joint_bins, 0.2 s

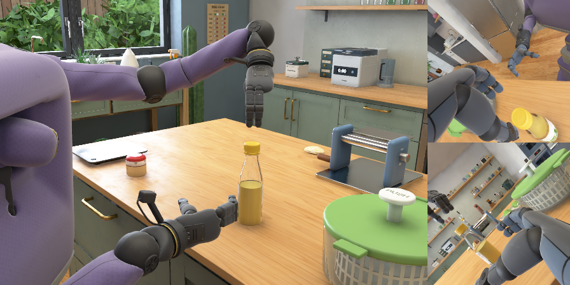R joints 25 -4 -51 87 -158 16 -98, 446 195 123, -4 100 -4, 100 4 0, 82, tips 17 -8 105, 26 89 107, 7 89 107. L joints 77 46 -39 62 98 -107 -67, 529 373 258, 1 -2 -100, -7 100 -2, 57, tips 17 -4 106, 26 -76 107, 7 -76 107. Torso joints 413. Camera 530 -578 480, -9 95 -29, 100 9 1

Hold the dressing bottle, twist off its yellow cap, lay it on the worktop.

128 128 128 128 128 128 128 252 128 128 128 128 128 128 128 128 128 121 128 127 129 125 133 124 176 128 128 128 128 128 128 128 128 128 128
